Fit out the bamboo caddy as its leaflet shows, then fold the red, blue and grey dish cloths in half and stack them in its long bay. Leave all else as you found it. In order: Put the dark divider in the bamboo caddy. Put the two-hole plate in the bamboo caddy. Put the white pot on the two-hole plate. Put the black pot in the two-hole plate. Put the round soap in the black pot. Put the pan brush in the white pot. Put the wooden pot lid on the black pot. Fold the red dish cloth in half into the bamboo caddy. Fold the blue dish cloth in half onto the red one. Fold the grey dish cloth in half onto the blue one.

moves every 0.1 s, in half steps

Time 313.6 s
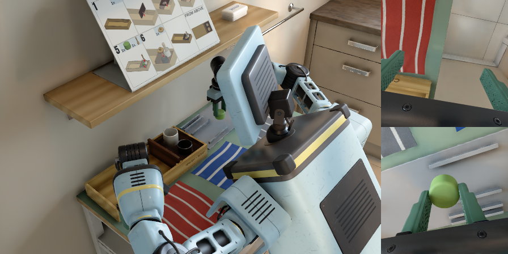C538 R520743582501600500431501428040e596705590 L458718431500600499431499428110e480677359

R453490440
R452486443
R454488442
R454488442
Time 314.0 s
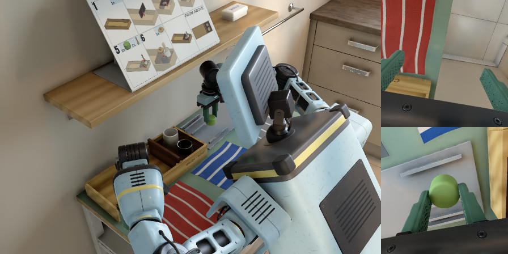C538 R510740569501600500431500428040e585703587 L458718431500600499431499428110e480677359

R453490440
R451492441
R451494441e450488470
R452496443e448488467
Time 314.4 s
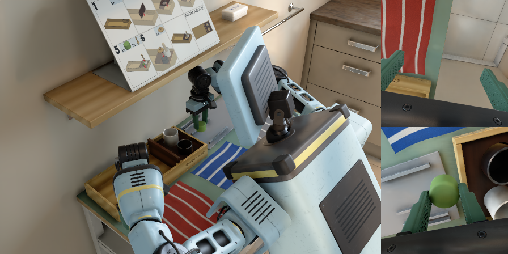C538 R500738557500600500431500428040e573701580 L458718431500600499431499428110e480677359

R452498443e449490464
R449498442
R450498444
R453500444
